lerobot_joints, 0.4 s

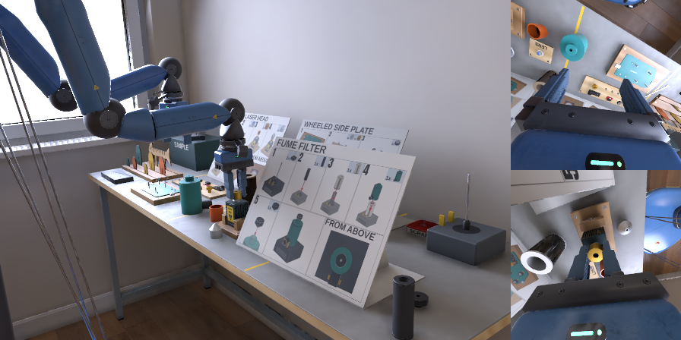R joints 22 6 88 0 -94 -93, 444 -366 870, 0 0 -100, -94 33 0, 27. L joints -32 25 82 0 -107 32, 506 -53 990, 0 0 -100, 0 100 0, 94. Torso joints 803. Base. Camera -408 -1196 1208, 73 65 -23, 65 -76 -5
{"right_j1.pos": 22.3, "right_j2.pos": 6.0, "right_j3.pos": 87.5, "right_j4.pos": -0.1, "right_j5.pos": -93.6, "right_j6.pos": -93.0, "right_grip.pos": 28, "left_j1.pos": -32.3, "left_j2.pos": 25.4, "left_j3.pos": 81.7, "left_j4.pos": 0.0, "left_j5.pos": -107.1, "left_j6.pos": 32.3, "left_grip.pos": 100, "t1.pos": 803.4, "forward.pos": 0.0, "left.pos": 0.0, "turn_left.pos": 0.0}

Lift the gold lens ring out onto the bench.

{"right_j1.pos": 22.2, "right_j2.pos": 5.8, "right_j3.pos": 88.8, "right_j4.pos": -0.1, "right_j5.pos": -94.7, "right_j6.pos": -94.9, "right_grip.pos": 17, "left_j1.pos": -32.3, "left_j2.pos": 25.4, "left_j3.pos": 81.8, "left_j4.pos": 0.0, "left_j5.pos": -107.1, "left_j6.pos": 32.3, "left_grip.pos": 100, "t1.pos": 803.5, "forward.pos": 0.1, "left.pos": -0.1, "turn_left.pos": 0.0}
